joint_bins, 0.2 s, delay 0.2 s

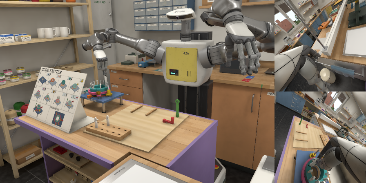R joints 121 112 -123 116 -49 50 135, 458 -353 1050, 5 6 -100, 59 80 7, 0, tips 17 41 134, 18 58 135, 7 48 68, -11 46 61. L joints 90 77 -61 94 69 -102 74, 681 463 1196, 0 0 -100, -72 -69 0, 104, tips 9 10 133, 25 -112 135, 7 -113 135, -11 -113 131. Torso joints 633. Base. Camera 1480 651 1362, -77 -57 -30, -58 81 -5

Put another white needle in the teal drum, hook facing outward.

126 129 127 130 126 124 128 0 128 128 128 128 128 128 128 128 128 128 128 128 128 128 128 128 128 128 128 255 128 128 128 128 128 128 128 128 128 128 128 128 128 128 128 128
